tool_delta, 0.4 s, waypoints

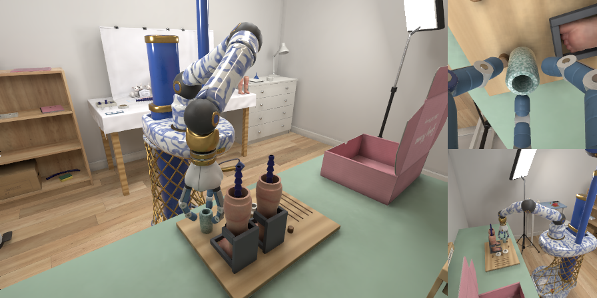R -44 393 481, 1 100 0, -19 0 -98, 45, tips 0 -30 146, 26 15 147, -26 15 147. Base. Camera 468, 0 41 91, 100 0 0

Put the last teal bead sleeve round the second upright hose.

R500500500500500500490t500504500i495497500m505497500 B500501500
